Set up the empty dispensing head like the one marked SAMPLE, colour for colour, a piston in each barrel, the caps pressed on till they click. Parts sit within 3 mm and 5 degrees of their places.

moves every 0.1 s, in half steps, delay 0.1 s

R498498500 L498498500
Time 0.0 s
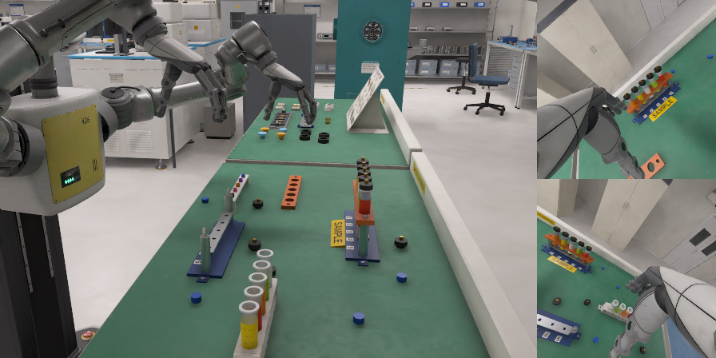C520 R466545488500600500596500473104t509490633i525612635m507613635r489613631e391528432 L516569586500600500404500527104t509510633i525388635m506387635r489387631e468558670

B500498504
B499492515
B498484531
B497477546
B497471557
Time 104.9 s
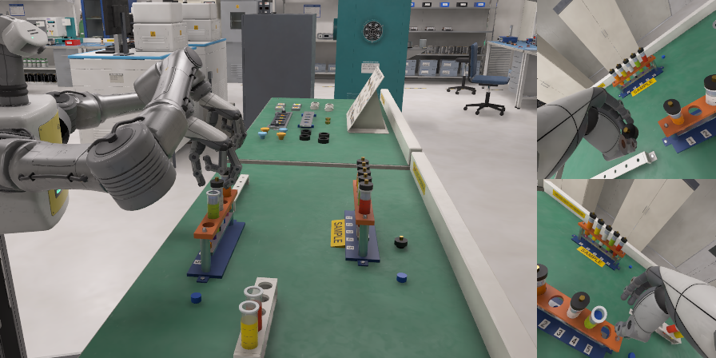C520 R474588507500600500599500487040t514523634i526579635m507579635r489544571e452554428 L474587576500600499400500506024t515470634i526430635m507430635r489454560e426567661

R524514395 L494482422500502500500t502480494
R524514397 L494484424500502500500t502480494
R524514399 L493484426500504500500t502480494
R524514399 L493482426t502480494
R524512397 L493482426t502480494
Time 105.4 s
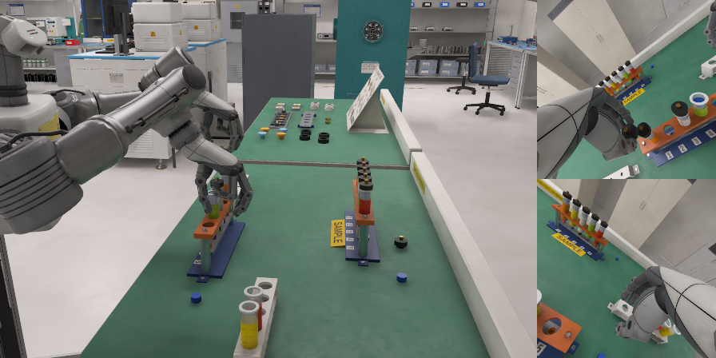C520 R481592480500600500599500487041t514522634i526579635m507580635r489544571e425552405 L473583556500600500400500509024t515470634i526430635m507430635r489454560e437562644

R522512397 L495484426498502500500t502480494
R522514399 L495484426500504500500t502480494
R524514399 L495486426500504498500t502480494
R526514397 L492492424t502480494
R524514397 L493502426498502500500t502480494
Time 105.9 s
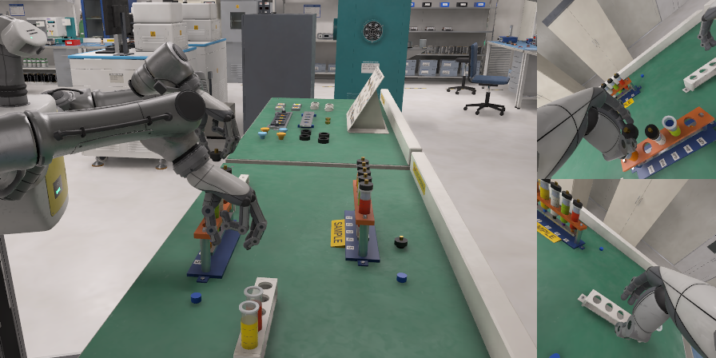C520 R488596452499600500599500487041t514522634i526579635m507580635r489544571e400541397 L472579535500600501401500511024t515470634i526430635m507430635r489454560e444556625

R524514397 L493512428498504500500t502480494
R524514399 L494526442t502480494
R523516405 L496538458t502480494
R517522426 L496542478t502480494
R509526451 L497536492t502480494
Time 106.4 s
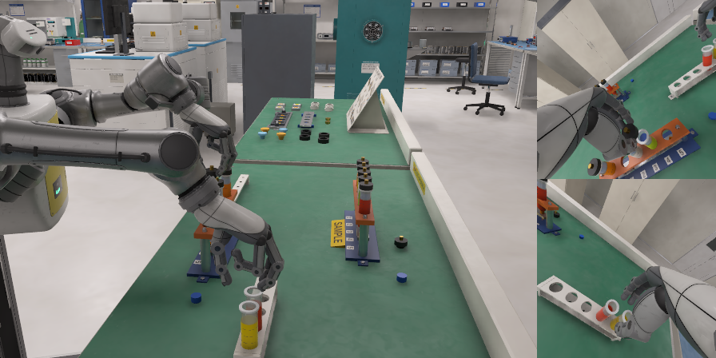C520 R494601426499600500599501487041t514522634i526579635m507580635r489544571e390534398 L471586520499600500401499513024t515470634i526430635m507430635r489454560e447558610

R504520478 L498524500t502480494
R499510494 L496512502t502480494
Lt502480494
R496500502 Lt502480494
L498498500t502480494
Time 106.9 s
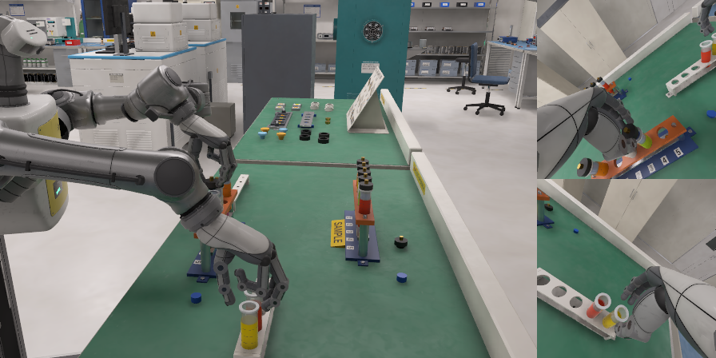C520 R495605421500600500599500487041t514522634i526579635m507580635r489544571e390534397 L471590519500600500401500513024t515470634i526430635m507430635r489454560e447562610

Lt502480494
R498498502 Lt502480494
R498512500 L498504502t502480494
R498526500t500502500i500499500m500498500 L500512500500502498500t502480494
R498528500t501505500i500495500m500495500 L500518500t502480494
R498520502t501506500m500495500 L498518500t502480494
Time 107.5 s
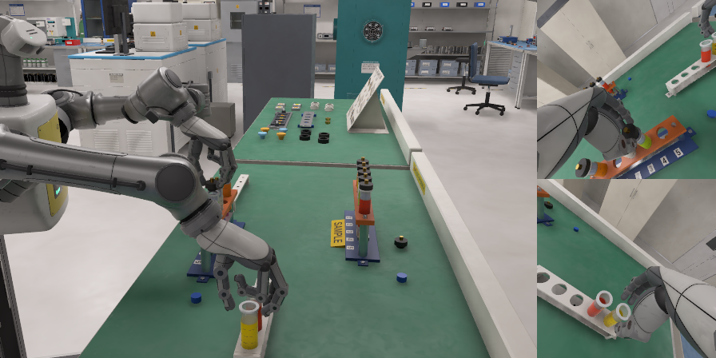C520 R495608421500600500599500487041t514522634i526579635m507579635r489544571e391535397 L471592519500600500401500513024t515470634i526430635m507430635r489454560e447562610

R498510502t501505500i500495500m500495500 L498520502t502480494
Rt501504500i500495500m500495500 L496520502t502480494
Rt501504500i500495500m500495500 L496516502t502481494
Rt501504500i500495500m500495500 Lt501484496i498508498m500508497
Rt501504500i500495500m500495500 L500508500502500502500t500494499i499503499m500503499
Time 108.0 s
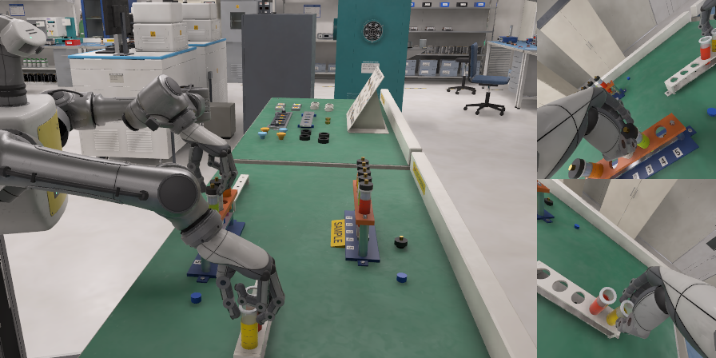C520 R495611421500600500599500487026t515529634i526571635m507572636r489544571e392536397 L471595519501600500401501514024t515470633i526431635m507430635r489454560e447565610

Rt500499500i500495500m500499500 L498502500t500500501i500499500m500499500
R498498500t500502500i499499500m500498499 Lt500501500
Rt501510498i499497499m500495498r500500499 L496502502i500499500m500499500
Rt502518495i498493497m500492497r500500497 Lt500500499i500499500m500499500
Rt502517495 Lt500501499i500497500m500497500
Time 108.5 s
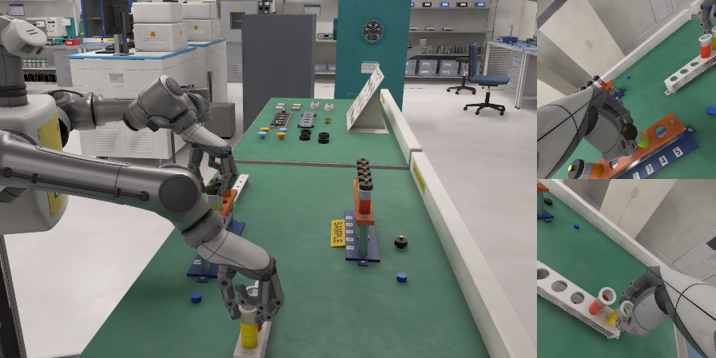C520 R496611421500600500599500487022t515530635i526567636m507569636r489544571e392536397 L471595519500600501401500514028t515473634i526429635m507429635r489454560e447565610

Rt502517495m500491497r500500497 Lt499506500i500492500m500492500r500501503
Rt501516496i499492498r500500497 Lt499507500i500492500m500492500r500501506
Rt501516496r500500497 Lt499505501r500501506
R498494502t501516496r500501497 L498496502r500501506
R498480502t501516496r500501497 L498486502r500501505
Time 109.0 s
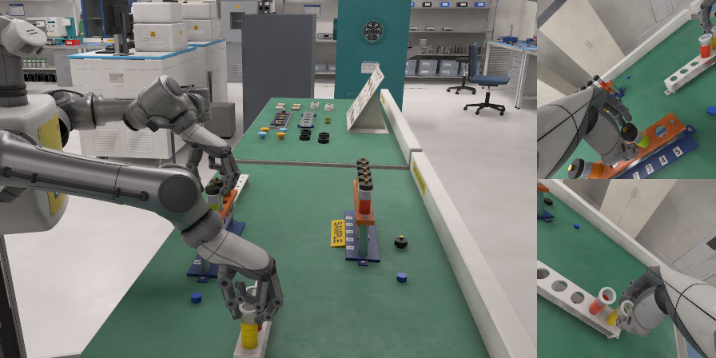C520 R496611421500600500599500487019t515532634i526566635m507568636r489544566e392536397 L471596519500600501401500514042t514478633i526421635m507421635r489455565e447565610

R498458502t502516495r500501497 L498476502r500501504
R496430500t502516495r500501497 L497462512
R496408502t502516495 L496454524t500501500i500498500m500498500
R497394510t501516495r500501498 L494454543t499504500i500495501m500495501
R494394523t501516495r500501499 L496464559500498500500t499508500i500492501m500492501
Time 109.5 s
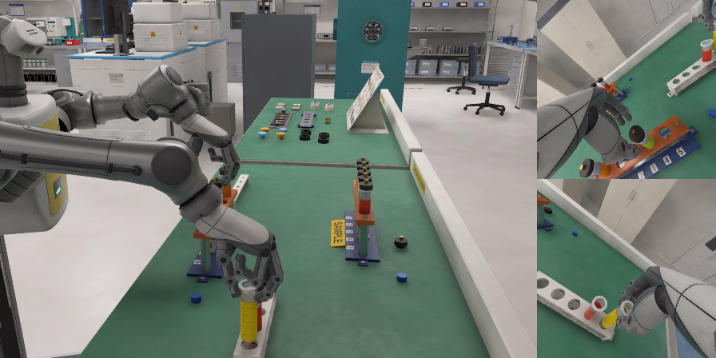C520 R496598421500600500599500487019t515532634i526566635m507568636r489545561e389533398 L471589521500600501401500514045t514480634i526419635m507419635r489456571e447561611

R490404545t502517495 L497476571t498510500i500490500m500490500
R487416568t502519494i498491497m499490496 L496486577500498500500t499508500i500492500m500492500
R482434584t502521493i498490496m499489495 L494494579500498500500
R479448597t502522493m499488495 L494496579m500498500
R480462602t502522493 L496498579500498502500
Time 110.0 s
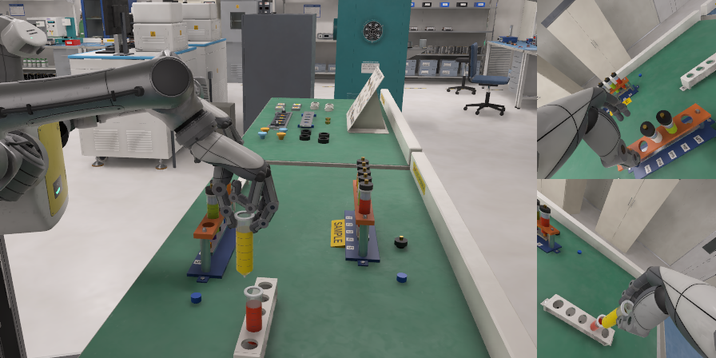C520 R493575434500600500599500487018t516532634i526566635m506568636r489546560e391533398 L471583539501600500401501512068t512491634i526407636m507407636r489456571e443561627

R480472604t502522493i498490497 L496500579
R478480607t502522493 L496500579502496500500
R479482609t502522493 L494498579
R479484611t502522493 L494498579500498500500
R479484613t502522493 L494500579500498502500
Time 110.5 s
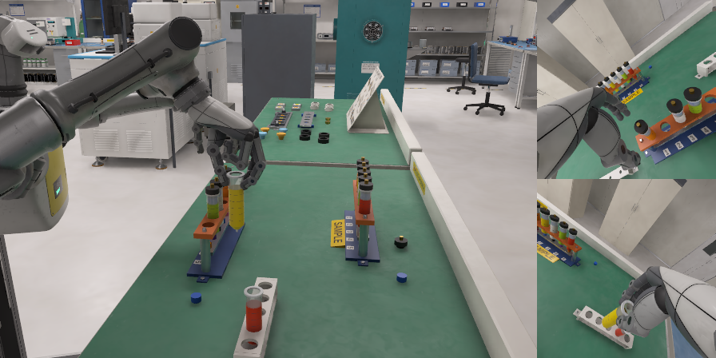C520 R488568461500600500599500486018t516532634i526566635m506568636r489546560e412546399 L470583559501600500401501510069t512492634i526407636m507406636r489456571e436563646

R477486613t502522493 L494500579
R477486611t502522493 L494498579500498500500
R477484609t502522493 L496498579500498500500
R477482609t502522493 L496498579
R479484609t502522493 L494500579500498500500
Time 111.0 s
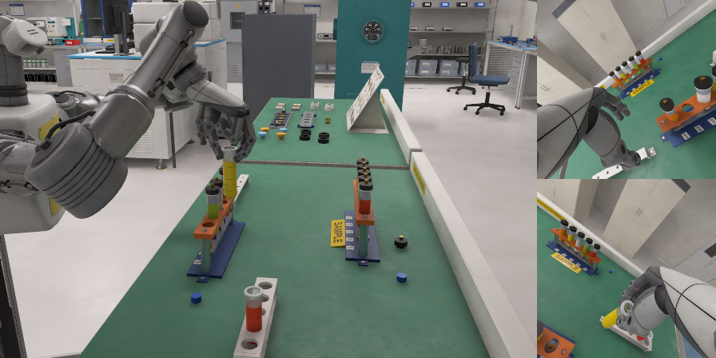C520 R483565489500600500599500486018t516533634i526566635m506568636r489546560e440550416 L469583580500600500400500509069t512492634i526407636m507406636r489456571e424566663

R479486609t502522493 L494498579
R477486609t502522493 L494498579500498500500
R477486609t502522493 L494500577
R476492607t502522493 L493500573502496500500
R478502605t502522493 L495498569
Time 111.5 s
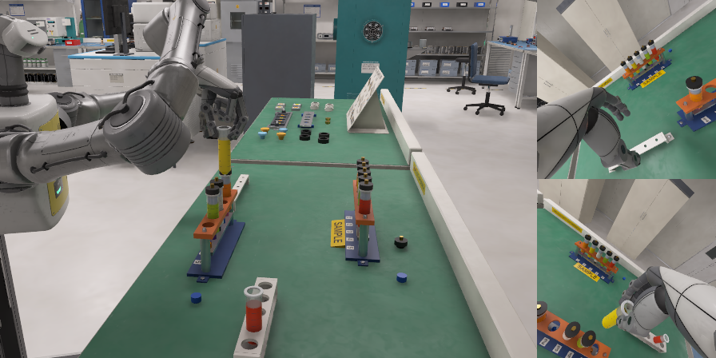C520 R479561518500600500599500486018t516533634i526566635m506568636r489546560e457541441 L469584600500600500400500507069t512492634i526407636m507406636r489456571e409568677

R481524592t502522493 L497498555500498500500
R484546578t502522493 L498498540
R489572549t502522493 L498500522
R494588523t502522493 L497498510
R496584504t502522493 L498498500
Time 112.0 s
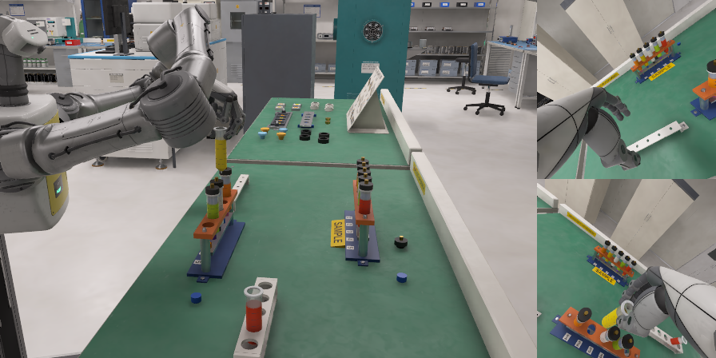C520 R475568540500600499599500486018t516533634i526566635m506568636r489546560e465540462 L468584614500600500400500506069t512492634i526407636m507406636r489456571e398568684

R496566498t502522493
R496540496t502522493 L498498498
R498516498t502520494i499491497m500490496
Rt502518494
Rt501516496i499493498m500492497
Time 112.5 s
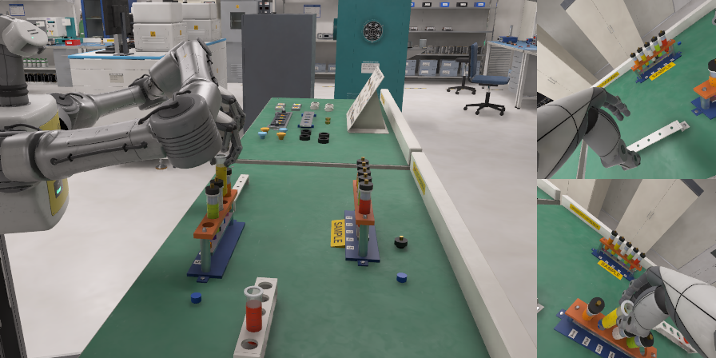C520 R474585541500600500599500487018t516533634i526566635m506568636r489546560e467548462 L468584614500600500400500506069t512492634i526407636m507406636r489456571e397568684

R498498498t501516496
Rt501516496
R498500498t501516495
R498512500t501516495
R496524500t501516495
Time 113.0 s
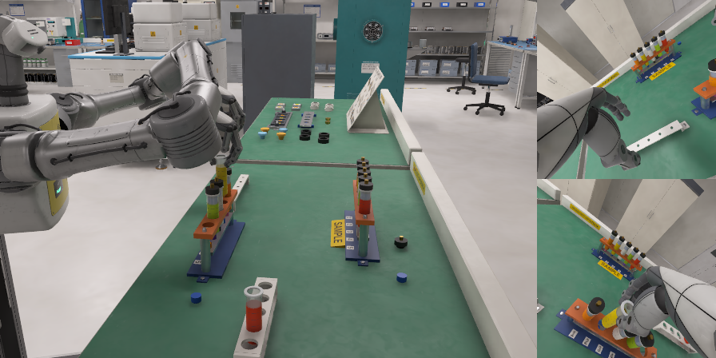C520 R474586541500600500599500487019t516532634i526566635m506568636r489546560e467548462 L468584614500600500400500506069t512492634i526407636m507406636r489456571e397568684

R496532500t501516496
R498534498t501516496
R498534498t501516496
R498532498t501516495
R498532498t501516495
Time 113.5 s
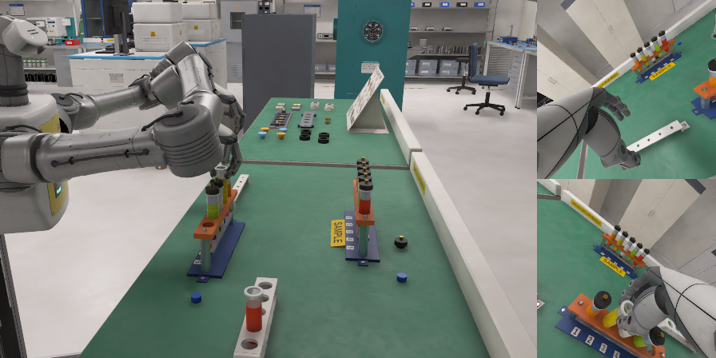C520 R474594542500600500599500487019t516532635i526566635m506568636r489546560e468553462 L468584614500600500400500506069t512492634i526407636m507406636r489456571e397568684

R498532498t501513496i499494498m500493497
R498522498t500505499i499498499m500497499
R498510498t500499500i500501500m500501500
hold
Ri500501500m500501500
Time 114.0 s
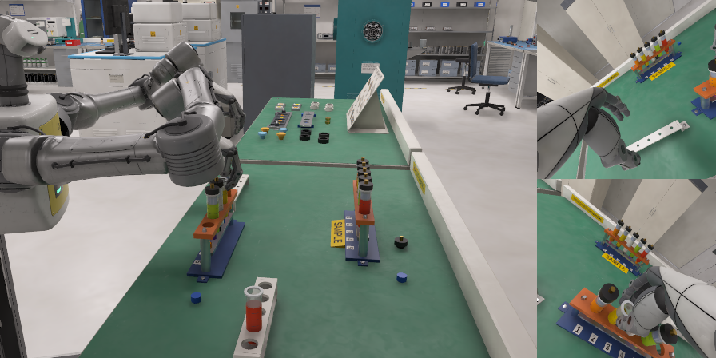C520 R474601542500600500599500487021t515531635i526567635m506569636r489546560e468556461 L468584614500600500400500506069t512492634i526407636m507406636r489456571e397568684

Rt500499500i500501500m500501500
Rt500498500i500503500m500503500
Rt499494500i500507500m500506500r500499503
Rt499493500i500509500m500508500r500498506
Rt499494499i500508500m501507499r500497507
Rr500498507
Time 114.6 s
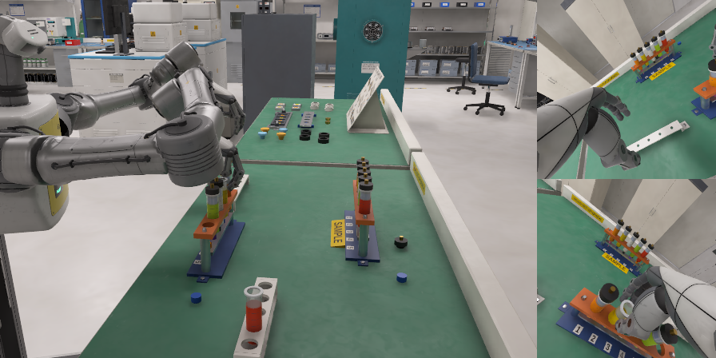C520 R474601542500600500599500487034t514525635i526575635m506576636r489545563e468556461 L468584614500600500400500506069t512492634i526407636m507406636r489456571e397568684

hold
R498490498i499501500r500500503
R498472498
R502452498t500502500i500497500m500498500
R508436495t501504500i500495500m500496500
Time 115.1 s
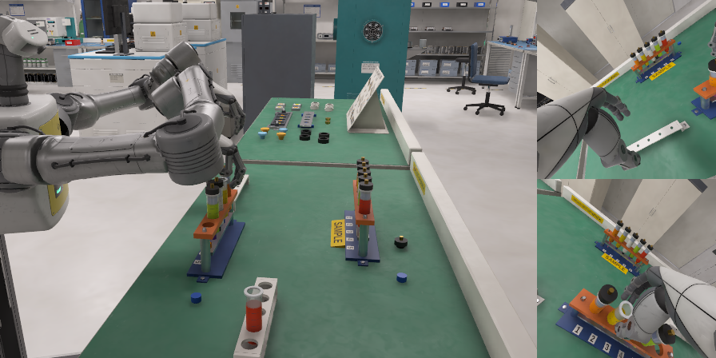C520 R474599542500600500599500487042t514522634i526580635m507580635r489543571e468555461 L468584614500600500400500506069t512492634i526407636m507406636r489456571e397568684

R523438486m500496500
R550460473t500500501i500499500m499500500
R574490460t500506499i500497499m500497499r500500499
R590514453t500501500i500499500m500498500r500500501
R596526450t500503500i500499500m500499500r500500501
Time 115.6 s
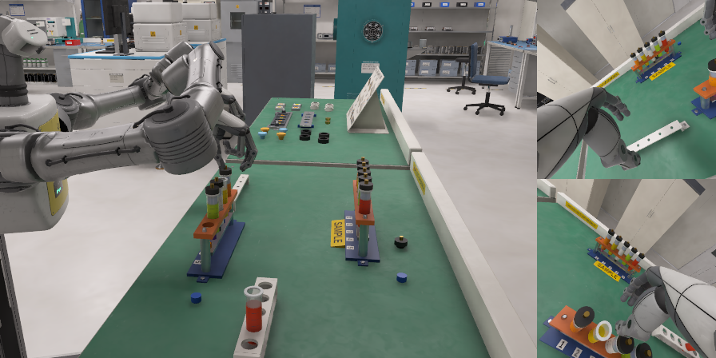C520 R484587537500600500599500487033t515526634i526575635m506576635r489543571e465550455 L468584615500600500400500506069t512492634i526407636m507406636r489456571e397568684

R596532450t500508498i499496499m500497499r500501498
R594532450t500499500i500501500m500500501r500501500
R594532450r500500501
R594534450
R596534450
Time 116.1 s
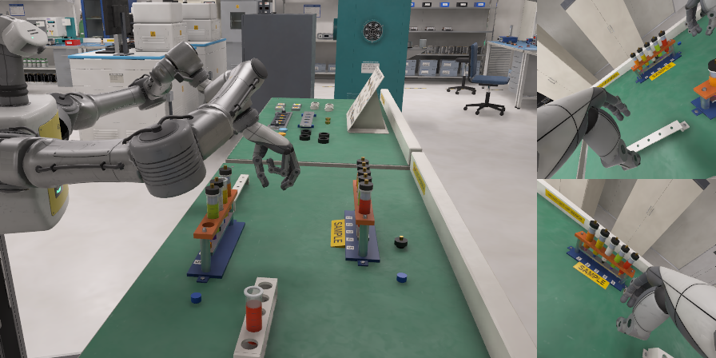C520 R509595524499600500599501487029t515529633i525574635m507574635r489544571e462556444 L468584614500600500400500506069t512492634i526407636m507406636r489456571e397568684

R596534450
R594532450
R594532452
R594534452
R596534452
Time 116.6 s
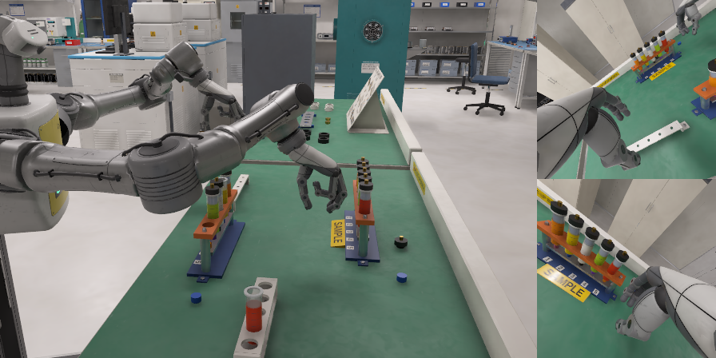C520 R532603513499600500599501487032t515527634i526575635m507575636r489543572e461561442 L468584614500600500400500506069t512492634i526407636m507406636r489456571e397568684

R596534452
R594534452
R592534455
R590538455
R586548457
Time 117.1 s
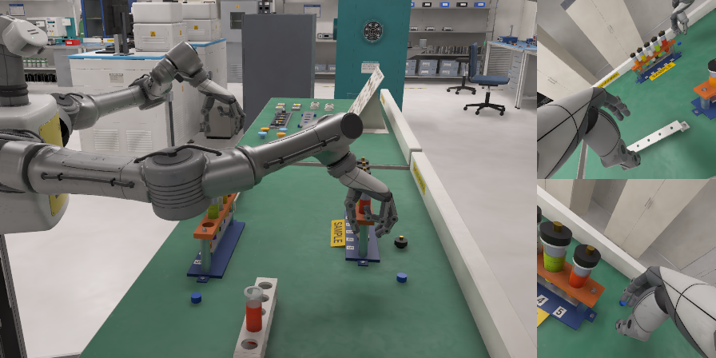C520 R560613499498600500599502487032t515527634i526575635m507575636r489543572e465567449 L468584614500600500400500506069t512492634i526407636m507406636r489456571e397568684

R571556465500500496500
R544560478
R519552490
R506532497
R500512500
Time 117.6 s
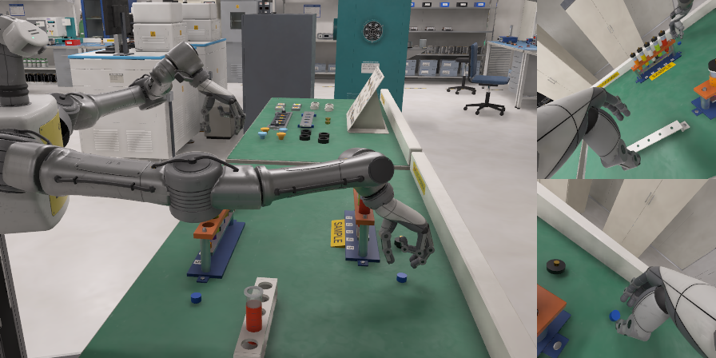C520 R575627491499600500599501487032t515527634i526575635m507575636r489543572e469574462 L468584614500600500400500506069t512492634i526407636m507406636r489456571e397568684

hold
L498498500
hold
hold
R496504500
R496518502
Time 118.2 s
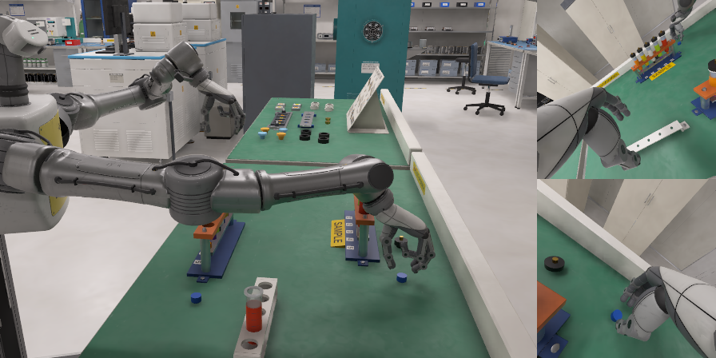C520 R576628491500600500599500487032t515527634i526575635m507575636r489543572e469575462 L468584614500600500400500506069t512492634i526407636m507406636r489456571e397568684

R496530502t500502500i500498500m500496499
R496528502t501504500i500496500m500494499
R496516500i500496500m500495500
Rt500503500i500496500m500496500
Rt500503500i500496500m500496500
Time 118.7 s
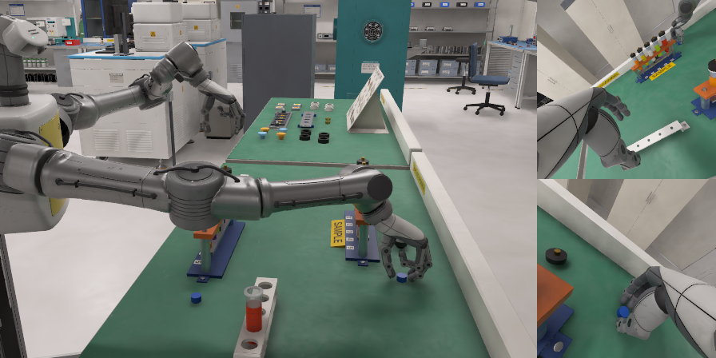C520 R576634491500600500599500487025t515529634i526572635m507570635r489543572e469578462 L468584614500600500400500506069t512492634i526407636m507406636r489456571e397568684

Ri500496500m500495500
R498498500t500503500i500495500m500495500
Rt500500501i500495500m501500500
Rt500498500i500495500m500501500
Ri500495500
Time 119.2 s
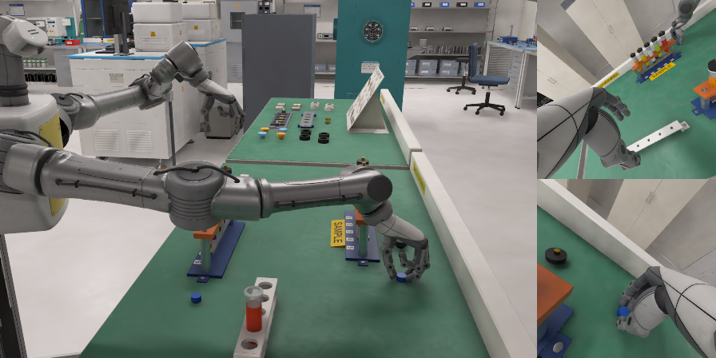C520 R576634491500600500599500487017t515532634i526564635m507565636r489543572e469578463 L468584614500600500400500506069t512492634i526407636m507406636r489456571e397568684

Rt500504499i500499499m500498499
Rt501511498i499498498m500495498r500500498
Rt501513497i499497498m500495498r500500497
R496490498t501513497i499495499m499494498r500500497
R492470501t501514496i499494498r500500497
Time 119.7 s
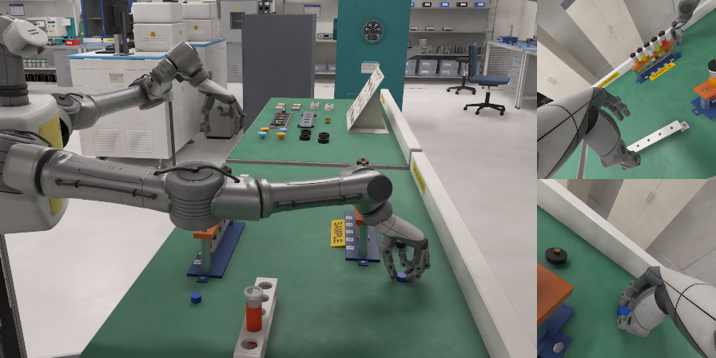C520 R576635491500600500599500487014t516533634i526563635m507565635r489544570e469578463 L468584614500600500400500506069t512492634i526407636m507406636r489456571e397568684

R482448506t501515496i499493498m499493497r500500497
R462430518t501514496m500493497r500500497
R439426528t501515496m500492497r500500497
R419436538t501517494i498492497m500491496r500501497
R408450543t502519494i498491497m500490496r500501497
